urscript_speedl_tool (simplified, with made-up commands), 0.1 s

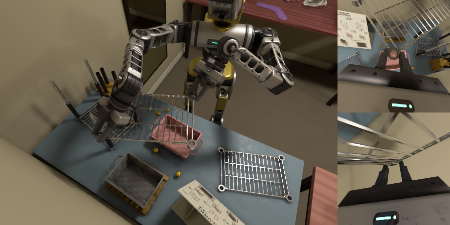R -248 560 296, -58 64 -50, 65 0 -76, 30. L 87 564 469, -53 72 -45, -65 0 76, 30. Base. Camera 986, -2 82 57, 100 2 0

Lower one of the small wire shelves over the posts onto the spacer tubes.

right: speedl(in_tool([0.000, 0.000, 0.000, 0.00, 0.00, 0.00]), a=5)
right: rq_move(204)
left: speedl(in_tool([0.000, 0.000, 0.000, 0.00, 0.00, 0.00]), a=5)
left: rq_move(204)
set_base([-0.084, -0.001, -0.40])
